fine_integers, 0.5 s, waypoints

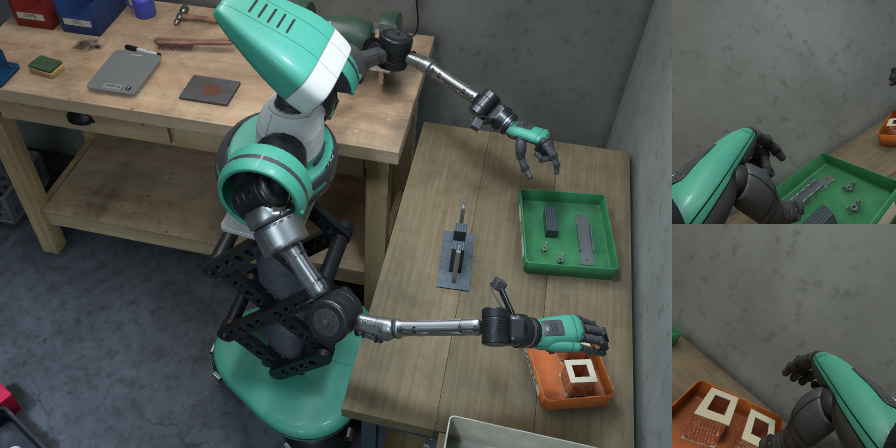R 720 -283 1000, 43 27 -86, 84 23 49, 83, tips 15 -2 124, 21 95 126, 4 96 126, -12 97 122, -27 94 107. L 609 189 1026, 46 -41 -79, -82 15 -55, 36, tips 15 -12 124, 15 -82 125, 6 -43 74, -10 -40 66, -22 -39 60. Base. Camera 506 -1221 2247, -20 66 -73, 96 28 -2
72012,-28336,99982,16929,23044,7205,8284,1487,-224,12442,2081,9540,12565,354,9581,12561,-1224,9658,12197,-2739,9408,10735,60944,18893,102561,-17211,22805,-9578,3572,1523,-1184,12440,1527,-8172,12526,588,-4341,7449,-1020,-3985,6635,-2164,-3860,5988,0,0,0

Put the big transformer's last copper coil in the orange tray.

69786,-28220,102151,16608,21847,9721,8299,1503,-194,12428,2081,9619,12569,355,9557,12561,-1267,9685,12187,-2804,9691,10600,60924,18904,102517,-17241,22812,-9580,3638,1430,-1155,12406,1532,-8091,12521,602,-4402,7456,-1026,-3984,6627,-2121,-3910,5951,24,12,-2
